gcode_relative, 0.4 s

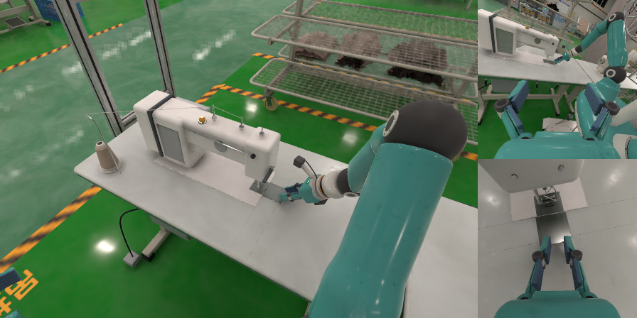R 337 -534 699, 67 4 -74, 7 -100 0, 23. L 448 66 938, -10 -99 -13, -94 5 33, 96. Camera 115 -60 1357, 47 -52 -71, -74 -67 0

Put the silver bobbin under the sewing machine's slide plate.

T1 G91 G1 X-43.6 Y-6.3 Z48.1 A-0.3 B2.5 C-0.4 S64.9
